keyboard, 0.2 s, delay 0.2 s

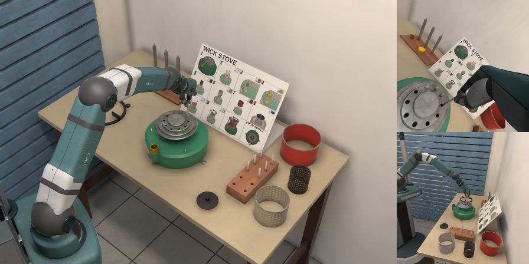R -40 1188 1368, 3 100 5, 53 -6 85, 0, tips 15 37 124, 16 54 126, 7 45 64. Base. Camera 1427, 0 70 71, 100 0 0

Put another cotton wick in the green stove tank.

-
